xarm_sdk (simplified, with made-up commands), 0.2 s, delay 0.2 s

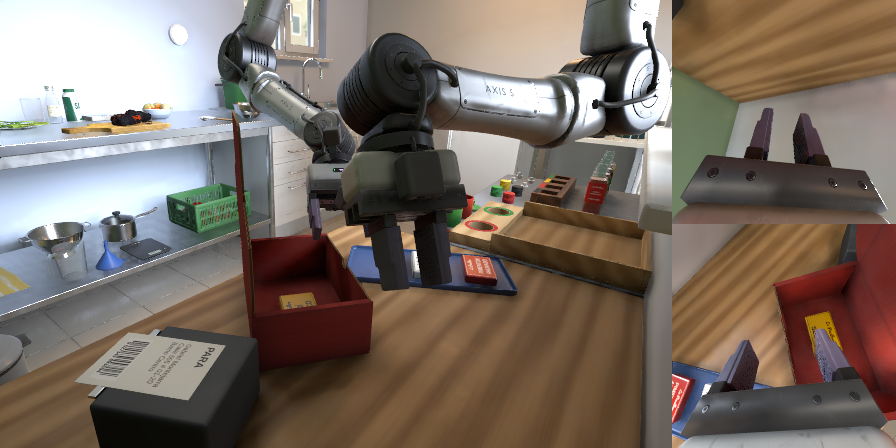R 254 -5 131, 52 57 -64, 74 -67 0, 70. L 424 194 188, 32 42 -85, -80 60 0, 28. Camera 706 319 346, -75 -56 -36, -61 79 3
right.set_servo_cartesian([253.8, -4.9, 130.7, -179.7, -50.5, 47.7])
right.set_gripper_position(637)
left.set_servo_cartesian([424.5, 193.9, 188.1, 179.7, 32.0, -127.3])
left.set_gripper_position(252)

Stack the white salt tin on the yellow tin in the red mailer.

right.set_servo_cartesian([147.8, 16.3, 116.8, -179.9, -51.9, 38.1])
right.set_gripper_position(665)
left.set_servo_cartesian([424.1, 193.8, 187.9, 179.7, 32.0, -127.3])
